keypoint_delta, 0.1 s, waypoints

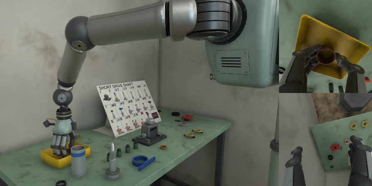R 506 117 1365, 0 100 0, -75 0 -66, 126, tips 0 -75 145, 23 74 147, 0 74 147, -23 74 147. L -306 391 870, 1 100 0, 30 0 95, 44, tips 0 32 144, 23 -18 146, 0 -29 146, -23 -19 146. Base. Camera 423, 0 16 99, 100 0 0

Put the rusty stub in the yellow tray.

R500500500501500500501500500 L500500499497500490504500513t500501500i500499501m500499500r500499501 B500500500
